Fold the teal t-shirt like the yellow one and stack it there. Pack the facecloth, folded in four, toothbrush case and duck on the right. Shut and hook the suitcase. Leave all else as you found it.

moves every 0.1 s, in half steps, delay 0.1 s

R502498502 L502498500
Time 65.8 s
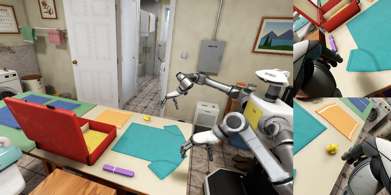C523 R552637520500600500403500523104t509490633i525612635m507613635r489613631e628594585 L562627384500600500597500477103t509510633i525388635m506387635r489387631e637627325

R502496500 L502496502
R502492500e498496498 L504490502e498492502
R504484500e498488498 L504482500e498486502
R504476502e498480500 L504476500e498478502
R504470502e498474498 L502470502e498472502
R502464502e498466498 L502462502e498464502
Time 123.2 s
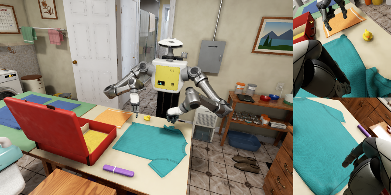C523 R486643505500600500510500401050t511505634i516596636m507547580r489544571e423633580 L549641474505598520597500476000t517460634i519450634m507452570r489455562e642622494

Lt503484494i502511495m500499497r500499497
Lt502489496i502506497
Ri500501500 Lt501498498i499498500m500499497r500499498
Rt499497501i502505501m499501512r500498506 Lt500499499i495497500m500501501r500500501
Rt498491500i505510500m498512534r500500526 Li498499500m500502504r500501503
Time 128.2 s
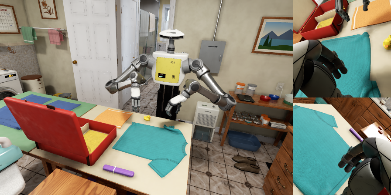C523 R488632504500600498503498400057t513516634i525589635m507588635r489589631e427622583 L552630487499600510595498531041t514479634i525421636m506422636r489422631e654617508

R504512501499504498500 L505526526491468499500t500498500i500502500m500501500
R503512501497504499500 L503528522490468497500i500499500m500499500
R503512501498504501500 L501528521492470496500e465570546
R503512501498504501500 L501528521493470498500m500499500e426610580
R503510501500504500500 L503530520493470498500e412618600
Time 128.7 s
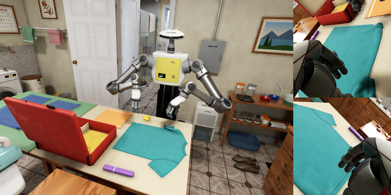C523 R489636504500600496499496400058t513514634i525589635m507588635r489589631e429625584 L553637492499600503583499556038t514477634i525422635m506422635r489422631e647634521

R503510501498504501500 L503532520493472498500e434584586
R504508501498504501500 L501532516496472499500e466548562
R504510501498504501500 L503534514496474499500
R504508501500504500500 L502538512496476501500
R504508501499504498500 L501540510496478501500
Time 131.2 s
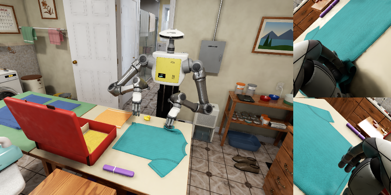C523 R490641504500600494493494400058t513514634i525589635m507588635r489589631e432628585 L551665498498600496551505586038t514477634i525422635m506422635r489422631e638653554

hold
L500500500t500499500i500501500m500501500r500502500
L499500496t501496500i500504500m500504500r500505500
L496500495
L496500495i500504500m500504500r500505500
L499500496t501496500i500504500m500504500r500505500
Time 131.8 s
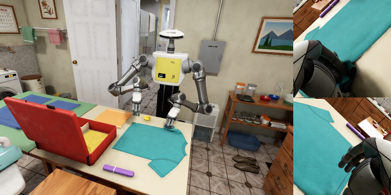C523 R490641504500600494493494400058t513514634i525589635m507588635r489589631e432628585 L551665497498600496551505586031t514474634i525427635m506426635r489427631e638653553

L499500496i500504500m500504500r500505500
L499500496t501496500i500504500m500504500r500505500
L496500495t501496500i500504500m500504500r500505500
L498500494t501496500i500504500m500504500r500505500
L499500496t501495500i500504500m500504500r500505500
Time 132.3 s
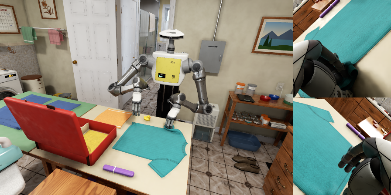C523 R490641504500600494493494400058t513514634i525589635m507588635r489589631e432628585 L550665496497600496551505586020t515470634i525433635m506433635r489435631e637653552

L499500496t501495500i500504500m500504500r500505500
L497498497t501495500i500504500m500504500r500505500
L497498497t501495500i500504500m500504500r500505500
L499500496t501495500i500504500m500504500r500505500
Lt501496500i500505500m500504500r500505500
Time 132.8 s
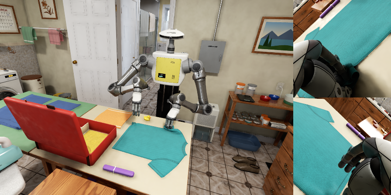C523 R490641504500600494493494400058t513514634i525589635m507588635r489589631e432628585 L549665494497600496551505586007t516463634i525439635m506439635r489443631e636653551

L500498500t501495500i500505500m500504500r500505500
Lt501495500i500505500m500504500r500505500
Lt501496500i500505500m500505500
Lt501495500i500505499m500505500
Lt501495500i500505499m500505500
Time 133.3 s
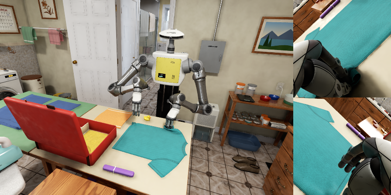C523 R490641504500600494493494400058t513514634i525589635m507588635r489589631e432628585 L549665494497600495551505586000t517459635i525445636m506444636r489449632e636653551

Lt501493500m500505500
Lt501494498m500502499
Lt502485495i498508497m500505497
Lt503478492i496512495m500508496
Lt503477492i496512495
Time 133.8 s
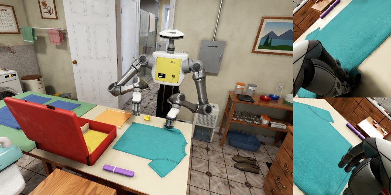C523 R490641504500600494493494400058t513514634i525589635m507588635r489589631e432628585 L549665494497600495551505586000t517458635i525446636m507445637r489449631e636653551

Lt503477492
L503496501t503478492
L502490499t503478492
L501482497t503478492
L501476497t503478492
L501474496t503478492
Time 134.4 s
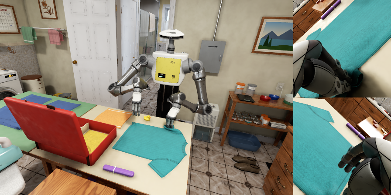C523 R490641504500600494493494400058t513514634i525589635m507588635r489589631e432628585 L549661494497600495551505586000t517457635i525446636m508445637r489449631e635653549

L500472494t503478492
L499472490504498499500t503478492
L498472488507498496500t503478492
L497476486511498494500t503478492
L495476485511498494500t503478492
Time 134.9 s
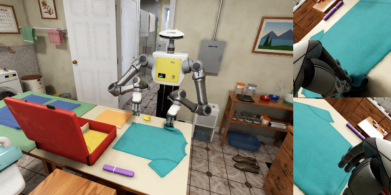C523 R490641504500600494493494400058t513514634i525589635m507588635r489589631e432628585 L549655491500600500551500586000t517457635i525446636m508444637r489449631e630652542

L494478483509496495500t503479492
L497480484506496494500t502479492
L497484486507498496500t503479492e479488465
L496486489507500496500t503478492e483488470
L497490491t503478492e489492480
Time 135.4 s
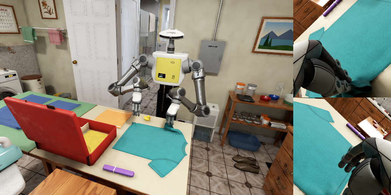C523 R490641503500600494493494400058t513514634i525589635m507588635r489589631e432629585 L548651487504600508549491587000t517457635i525446636m508444637r489449631e624649534

Lt503478492
Lt503478492
Lt503478492
Lt503478492
L501496502t503478492
Lt503478492
Lt503479492
Lt503479492
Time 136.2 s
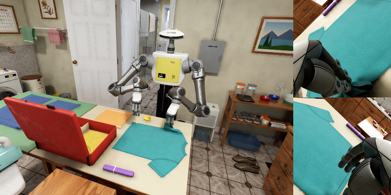C523 R490641504500600494493494400058t513514634i525589635m507588635r489589631e432628586 L548651487504600508549491587000t517457636i525446636m508445637r489449631e624649533

Lt503478492
L500496500t503478492
L498492494t503479492
L497486491502500499500t503479492
L495482487504502499500t502479492
L494482483504504499500t502479492
L495482480503504497500t502479492
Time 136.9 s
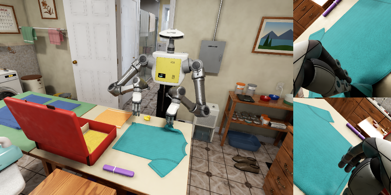C523 R490641503500600494493494400058t513514634i525589635m507588635r489589631e432628586 L547648483506599510550489586000t517457635i525446636m507446636r489449631e621647529

L495478479503504497500t502479492
L494476477503502497500t502479492
L492474477504502499500t502479492
L492474477505504496500t502480492
L494476477505504496500t502481493
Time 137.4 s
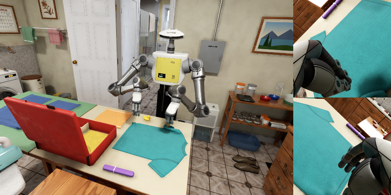C523 R490641504500600494493494400058t513514634i525589635m507588635r489589631e432628586 L545643478508599513552485584000t518454635i525446636m507449635r489449631e617643522

L495480479503504497500t502481492e494476464
L495480479504504499500t500499500i500501500m499497500r500498500e502472461
L495480480504504499500i500499500r500496500e504470463
L496482482e504472467
L497484486502502499500i500500499m500499500e507474470
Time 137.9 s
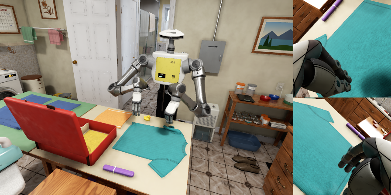C523 R490641504500600494493494400058t513514634i525589635m507588635r489589631e432628586 L543638472511598516554480582000t517457636i525446635m506446635r489445631e616636513

L499488490502502499500e506478475
L501492496
hold
Lt501498499i500498500
hold
hold
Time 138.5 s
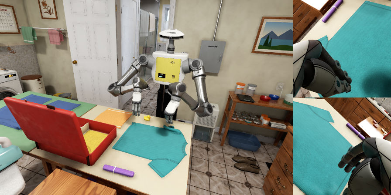C523 R490641504500600494493494400058t513514634i525589635m507588635r489589631e432628586 L543637471511598517555479581000t517457635i525447635m506446635r489445631e617634510

Lt501496499
Li501499500
hold
Li501498500
Lt501497499
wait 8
Li500497500
hold
Li501497500
Lt501497498i501498500
Li501498500
hold
Lt501495499i500498500m500501500
L501498504t501495499i500497500m500501500r500499500
L505500513498498501500t499503500i502490502m500492501r500492501e513498500
L510500522496498501500t497517500i503476503m500480501r500481501e525498500
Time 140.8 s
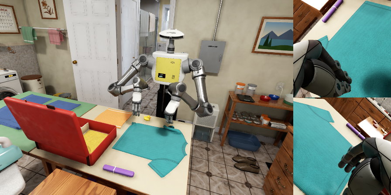C523 R490641504500600494493494400058t513514634i525589635m507588635r489589631e432628586 L543637471511598517555479581000t517457635i525447635m506446635r489444631e618634510

L512500528495498504500t496524500i502472501m500476501r500478500e538494500
L513502532493500504500t497522499i501477498m500484499r500485499e544490498
L514506533493500504500t498512499i499487498m500489499r500490499e547490501
L514508535493498504500i498495499r500494500e537502510
L514508535494498506500t500501500
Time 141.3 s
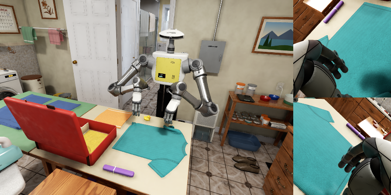C523 R490641504500600494493494400058t513514634i525589635m507588635r489589631e432628586 L546638479508599511554487583048t513482634i526416636m506419635r489419631e628633511

L515510537494498506500t500499500i499501499r500498500
L515516537493498504500
L512518536491498505500i500501500
L511520532489498506500
L512522530490498508500
